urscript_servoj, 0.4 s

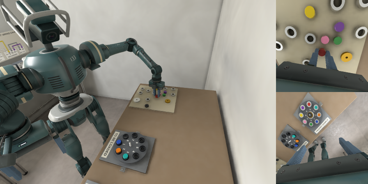R joints 105 52 -89 94 -79 102 -126, 476 -271 1165, 0 0 -100, -18 -98 0, 110. L joints 38 88 -63 100 84 -65 -70, 344 494 895, 0 0 -100, 99 12 0, 24. Torso joints 474. Base. Camera 866 -233 1542, -58 59 -56, 75 66 -9
servoj([1.8405, 0.8997, -1.5543, 1.6380, -1.3821, 1.7833, -2.2047]) # right
rq_move(0) # right
servoj([0.6587, 1.5315, -1.1051, 1.7454, 1.4583, -1.1382, -1.2256]) # left
rq_move(200) # left
set_torso([0.474])
set_base([0.000, 0.000, 0.0000])

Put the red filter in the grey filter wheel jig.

servoj([1.8400, 0.8990, -1.5546, 1.6364, -1.3823, 1.7831, -2.2057]) # right
servoj([0.7315, 1.5296, -1.0232, 1.8437, 1.4636, -1.2998, -1.1361]) # left
rq_move(216) # left
